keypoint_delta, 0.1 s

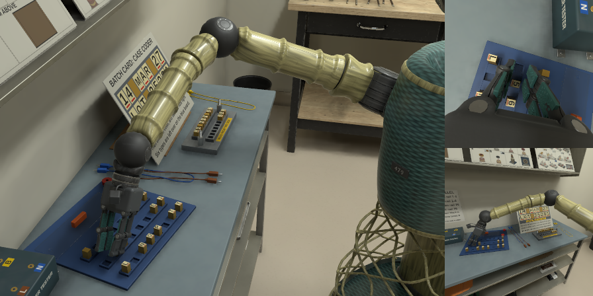R -256 892 1005, -22 85 -48, -91 0 42, 26. Base. Camera 939, 0 52 85, 100 -1 0

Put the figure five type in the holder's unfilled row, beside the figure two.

R501499500484501508515501493 B500500500
